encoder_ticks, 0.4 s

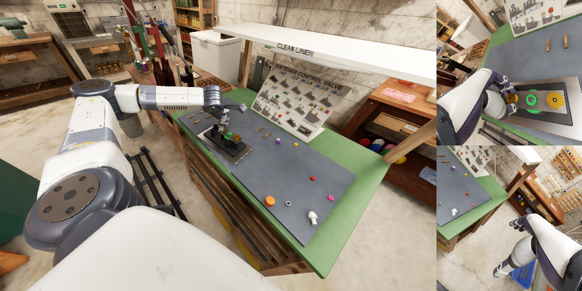R joints 72 111 -23 140 -68 86 -141, 289 -346 1195, 0 0 -100, 100 0 0, 96, tips 15 -12 123, 21 106 124, 4 106 125, -13 107 122, -28 104 102. L joints 90 69 -96 114 52 -72 74, 550 351 961, -1 1 -100, -93 -37 1, 17, tips 15 -28 124, 25 -60 125, 6 -61 124, -10 -40 60, -21 -40 55. Torso joints 692. Base. Head 37 47. Camera 114 48 1403, 54 41 -73, 60 -80 0
2870,3310,1787,3636,1271,3026,438,96,15,-12,123,21,106,124,4,106,125,-13,107,122,-28,104,102,3073,2835,951,3342,2643,1232,2885,17,15,-28,124,25,-60,125,6,-61,124,-10,-40,60,-21,-40,55,692,0,0,2048,2469,2582

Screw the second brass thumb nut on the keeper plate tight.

2870,3310,1788,3636,1271,3026,438,96,15,-12,123,21,106,124,4,106,125,-13,107,122,-28,104,102,3057,2902,973,3252,2967,1494,2192,2,18,-54,114,22,-48,120,5,-51,120,-10,-41,57,-21,-41,53,691,0,0,2048,2468,2583
